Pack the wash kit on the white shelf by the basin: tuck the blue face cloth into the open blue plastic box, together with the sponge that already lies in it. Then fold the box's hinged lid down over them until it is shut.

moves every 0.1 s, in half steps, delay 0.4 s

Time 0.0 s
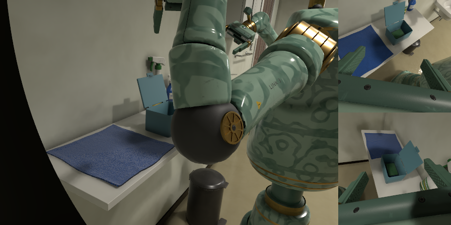C519 R551512509424546454436456563110e648530552 L503501399488563576598495519110e509531324

hold
L487498499500496498500
L469498499497488497500
L446506505495480497500
L427518512493472496500
L426530516492466494500
L441540520494466493500
R502498500 L452548524494464493500e495494505
L459556526492464494500e492492508
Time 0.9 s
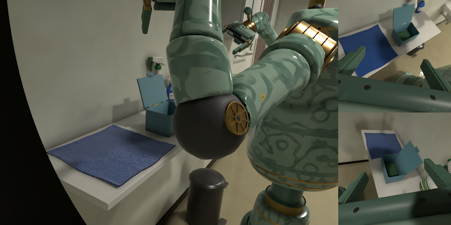C519 R551512509424546454436456563110e648530552 L494502400482566573595493530110e510528322

L462566532492464494500e488496511
L465574535492462494500e480500521
R500500500 L468580539492462492500e471514534
L471584540492464492500e467524543
L471586542492464494500
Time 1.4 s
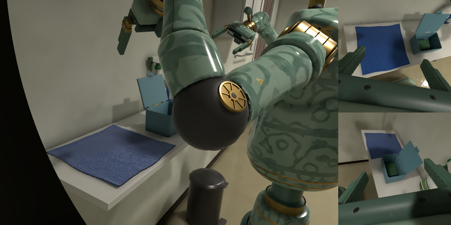C519 R551512509424546454436456563110e648530552 L479516406465573558579490560110e509525321

L473584541492464494500e467518551
L475584541492464494500e467506551
L474582539492464492500e465490552
L475582541494466491500e463466550
L473584541494464493500e461456553
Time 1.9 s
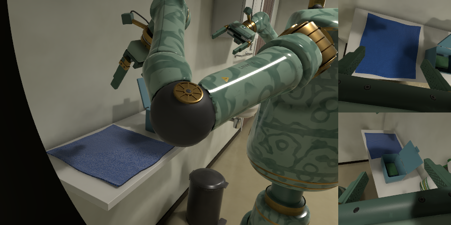C519 R551512509424546454436456563110e648530552 L470539417454580537553491584110e502529331

L474582537492464494500e463464567
L476580537492466494500e469480575
L481568533494472493500e478496569
L487548524497480495500e486502555
L493526514498488499500
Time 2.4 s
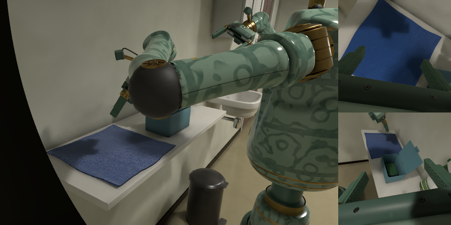C519 R551512509424546454436456563110e648530552 L463563428451586514521496598110e492524346

hold
L502502500500498500500
hold
hold
L496514501e500500500
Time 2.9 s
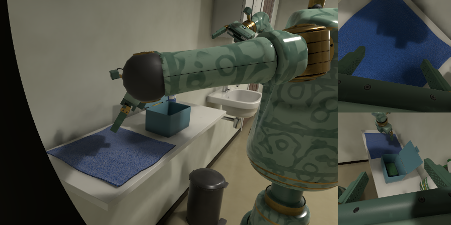C519 R551512510424546454436456563110e648530552 L458577434453588500501500600110e487522362

L492530500e499498502
L487546499e499500504
L483556498e499504506
L485558497e500506508
L487552497e500506508
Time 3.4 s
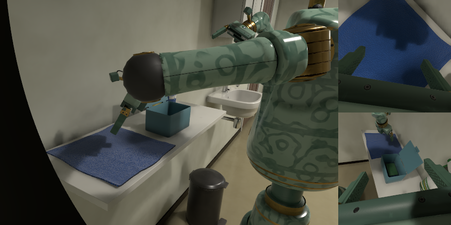C519 R551512509424546454436456563110e648530552 L458579434453588500500500600110e487522362

L493538498e499504506
L498526499e499504506
L498520500e501506504
L500518500
L502518500
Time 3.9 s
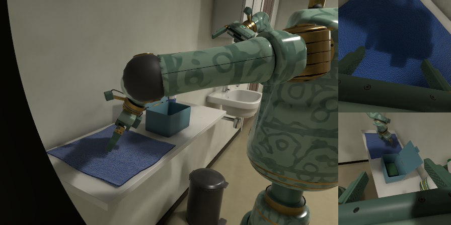C519 R551512509424546454436456563110e648530552 L454594434453588500500500600110e486523365

L502518500
L501518498
hold
hold
L501516498501500496490
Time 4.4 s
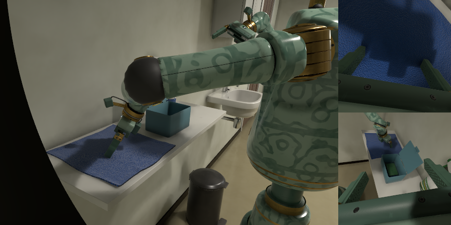C519 R552512509424546454436456563110e648530552 L453598434452588500500500600110e487525366

L501512498501500496490
L500512498501500498490
L500510498501500498490
L500510498500500498490
L500510498500500498490
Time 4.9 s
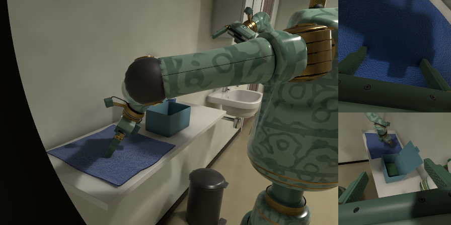C519 R552512509424546454436456563110e648530552 L453598434452588500500500600101e487525366

L501508498501500498490
L501508498502500500490
L501508498500500500490
L500508498500500498490
L500508498500500498490
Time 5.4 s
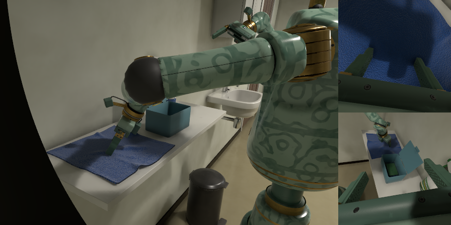C519 R552512510424546454436456563110e648530552 L453598434453588500500500600076e487525366

L500508498500500498490
L501508498500500498490
L501508498500500500490
L501508498500500500490
L500508498500500498490
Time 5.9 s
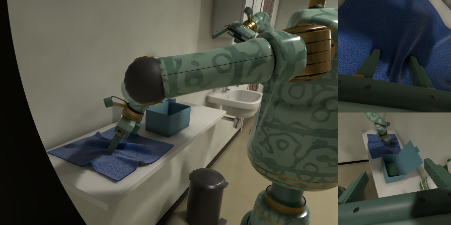C519 R552512509424546454436456563110e648530552 L453598434453588500500500600052e487525366

L500508498500500498490
L500508498500500498490
L501508496500500498490
L501508496500500500490
L501508498500500500491
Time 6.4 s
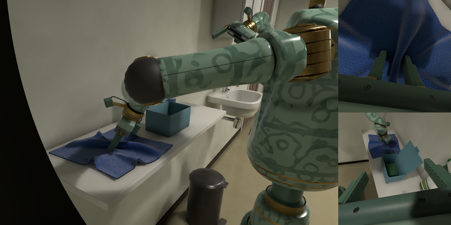C519 R552512509424546454436456563110e648530552 L453598434453588500500500600028e487525366

L500508498500500498493
L500508498500500498495
hold
hold
L502490500500504498500
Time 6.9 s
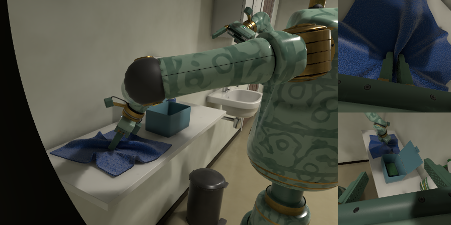C519 R552512509424546454436456563110e648530552 L454598434453588500501500600007e487525366

L502468501500508498500
L503438503500516500500
L507414504500522500500
L508402508500524500500
L509398510500526500500
L513396513500528500500
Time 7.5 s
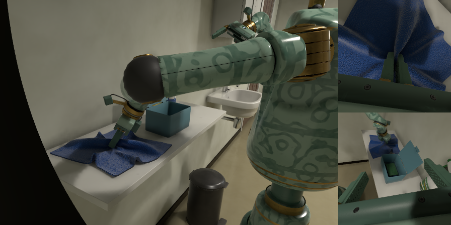C519 R551512510424546454436457563110e648530552 L454595434453588502504500600006e486524365

L521396518500528500500e503444485
L528400524500528500500
L536404530500528500500
L544412539500528500500
L550418544500526500500
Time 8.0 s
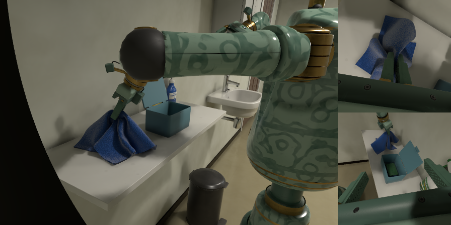C519 R551512509424546454436457563110e648530552 L456569437455588513527500596006e486511358

L556428554500526500500
L559440564500528500500
L556452571500528500500
L553464576500526500500
L552476580500526500500
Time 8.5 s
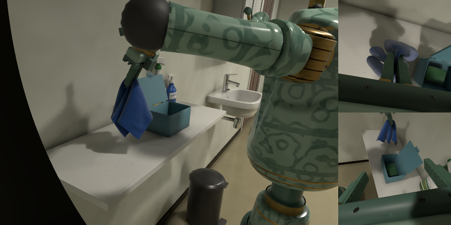C519 R551512509424546454436456563110e648530552 L467544446459588524550500586006e487498360

L548484581502526500500
L546490581502526500500
L545496584502526500500
L542498582502524500500
L541496575502522500500
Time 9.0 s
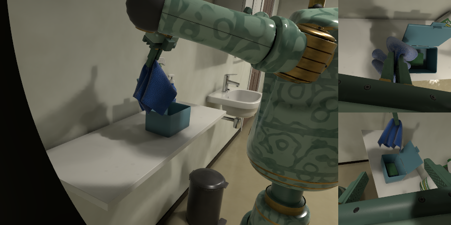C519 R551512509424546454436456563110e648530552 L482532465466588532570501571006e486491377

L530496557502516501500
L519498537502510501500
L508500517
L503500503500502500500
L500498500500502500500
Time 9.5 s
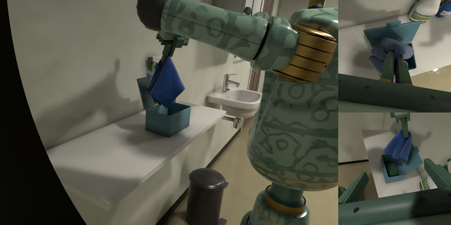C519 R551512510424546454436457563110e648530552 L494530488475589539585500553006e489490397

hold
hold
hold
hold
hold
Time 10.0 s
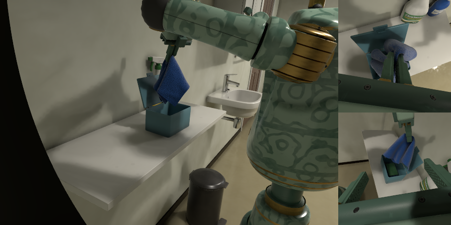C519 R551512509424546454436456563110e648530552 L497530493477588541587500549006e490490401

hold
hold
hold
L500516498
L496534499
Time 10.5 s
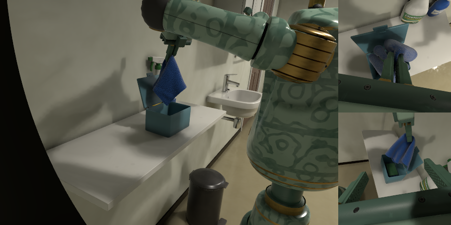C519 R551512510424546454436457563110e648530552 L497530493477588541587500549006e490490401

L492544500
L490550500
L488552501
L486550501
L484548504
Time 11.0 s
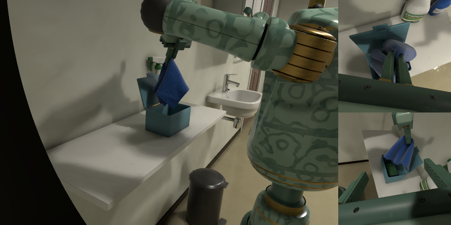C519 R551512509424546454436456563110e648530552 L496534493477588541587500549006e490492401

L483548504
L483550506
L483550506
L490550502
L498550499
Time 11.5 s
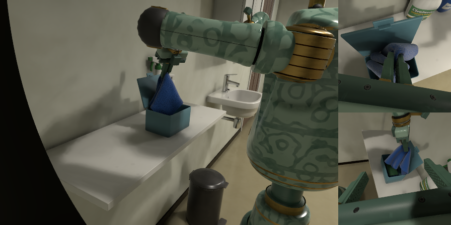C519 R551512509424546454436456563110e648530552 L493548494477588541587500549006e488501401

L509548494
L518548489
L524546488
L526544488500500500500
L525546486
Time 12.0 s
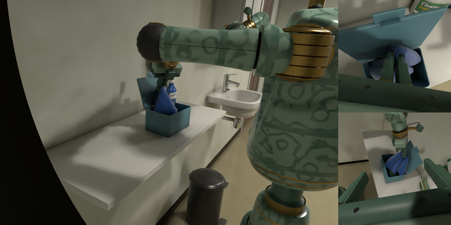C519 R551512510424546454436456563110e648530552 L489562495477588541587500549006e488510401

L524544488
L519542491
L513538493
L507534496
L503530497
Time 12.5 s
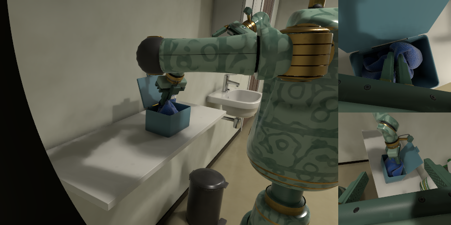C519 R551512510424546454436456563110e648530552 L495575492477588541587500549006e488517400

hold
L501512498
hold
hold
L502506500498500499540
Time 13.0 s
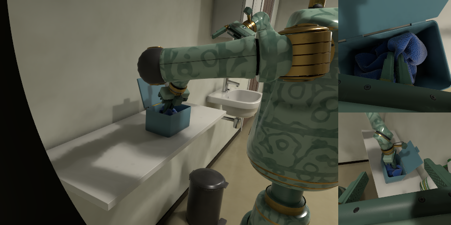C519 R551512509424546454436456563110e648530552 L498584490476588542587500549006e489523400

L502502500498500499540
L500500498500500498533
L500494498
L500480498
L501464498
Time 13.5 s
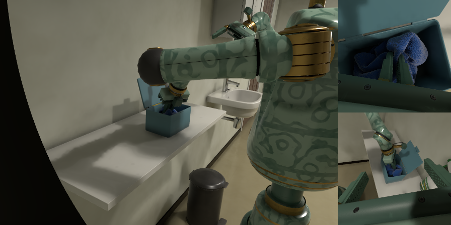C519 R552512509424546454436456563110e648530552 L498585490476588542587500549023e489523400

L501440496498492499500
L500420498498484499500
L494410501500476498500
L489408505498472499500
L478410511498470499500
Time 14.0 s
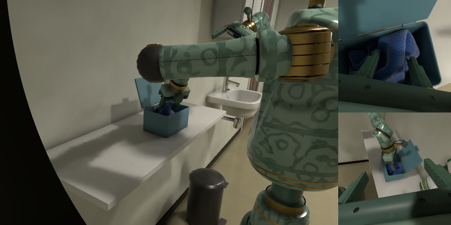C519 R551512510424546454436456563110e648530552 L499579490476588541587500550056e488518400

L469414516498468499500
L469418516497468497500
L471424515498472499500
L478440511500480500500
L485460508500486500500
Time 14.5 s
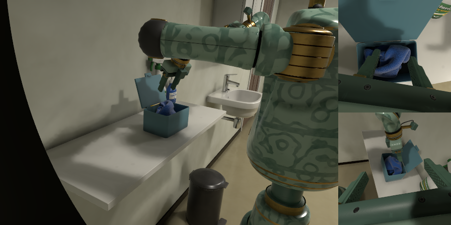C519 R551512509424546454436456563110e648530552 L495557491469589534574500567056e489505404

L492480502
L496496501500498500500
hold
hold
L485502506500500500506
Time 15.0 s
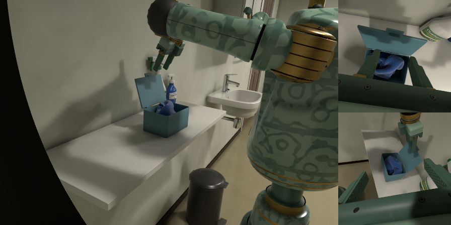C519 R551512510424546454436456563110e648530552 L489539495464590525556500583056e493493410

L466504514500502498500
L450508524497502497500
L441514529
L448522525500500498500
L461532518
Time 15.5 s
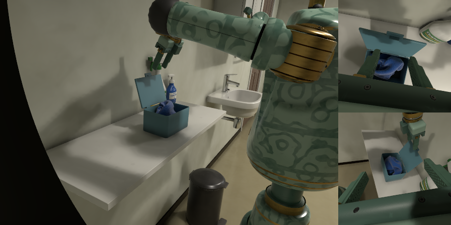C519 R552512509424546454436456563110e648530552 L487538496464590524555500583056e494493411

L472540513
L482542511
L489540507
L499532502
L513510493
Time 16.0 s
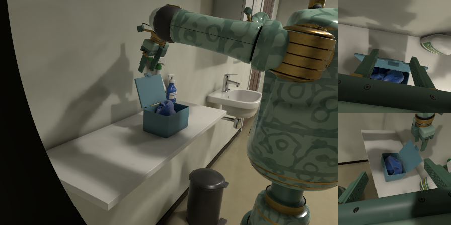C519 R551512510424546454436456563110e648530552 L473544502467592523556500583062e496498418

L522492482
L528484479
L530484480
L536484477
L540488472
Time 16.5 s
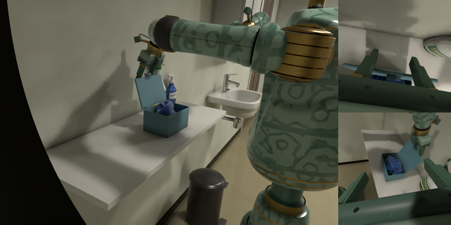C519 R551512510424546454436457563110e648530552 L472553504466591523556500583062e496503418

L551496465500500502500
L560506459501500504500
L565522455501500504500
L564538458503500505500
L557556464503500505500
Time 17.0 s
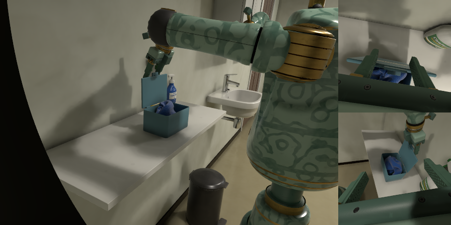C519 R551512510424546454436457563110e648530552 L481549497466591523556500583062e493500412

L548568468503500505500
L534570477503500505500e498522500
L521564487503500505500e501514506
L513550493e501508506
L507536496500500502500e501500506
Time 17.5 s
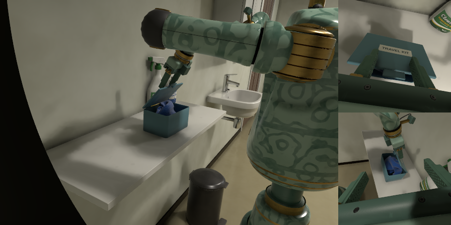C519 R551512509424546454436457563110e648530552 L497557486461588526556500583062e490502405

L503526497e501502504
L502520500e500508502
L502512500e500506502
L501510498
L500502498
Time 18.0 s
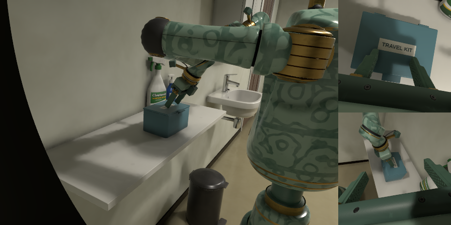C519 R551512509424546454436456563110e648530552 L503573482457586529556500583062e490506407

L501490498
L502472500
L500460500
L500474500
hold
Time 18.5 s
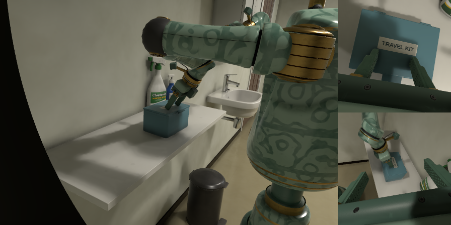C519 R551512510424546454436457563110e648530552 L503574482457586528556501583062e490505407

L500498500
hold
hold
hold
L506490490500506500540
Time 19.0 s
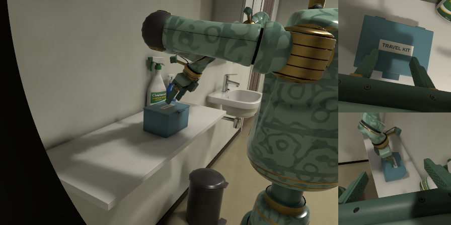C519 R551512510424546454436456563110e648530552 L503568482457586529556500583062e490502407

L512478481500514500540
L518462471500520498540
L524452461497526497518
L529446458497530497500
L530446456497532497500
L528448456498530499500
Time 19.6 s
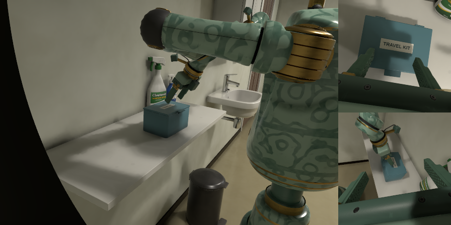C519 R551512510424546454436457563110e648530552 L504566480459586531560500580092e489500404

L526452461498528499500
L520462471495520497500
L514476480498514499500
L506488492
L501496498
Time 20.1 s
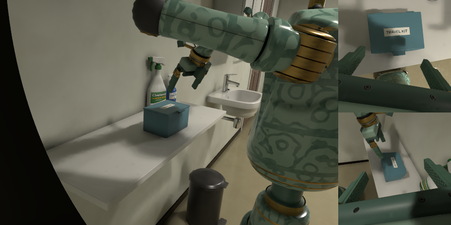C519 R551512509424546454436456563110e648530552 L511552469470587539580500560110e487492389

hold
hold
hold
hold
hold
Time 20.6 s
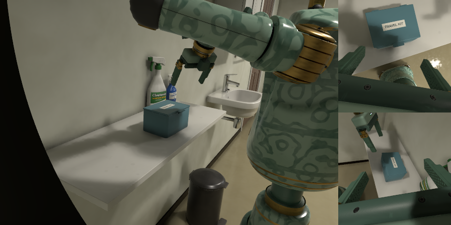C519 R551512509424546454436457563110e648530552 L514546464476588541586500551110e487490383

hold
hold
hold
hold
hold
